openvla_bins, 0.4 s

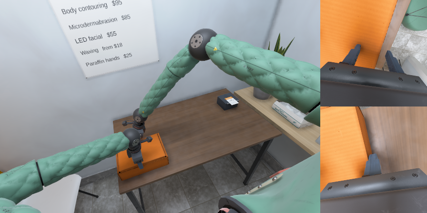R -160 220 995, -22 81 55, -29 -59 76, 0. L -112 301 838, 11 75 65, 29 60 -75, 68. Base. Camera 856, -12 -76 -64

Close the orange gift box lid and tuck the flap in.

128 128 128 128 128 128 0 129 132 132 128 128 128 158 128 128 128
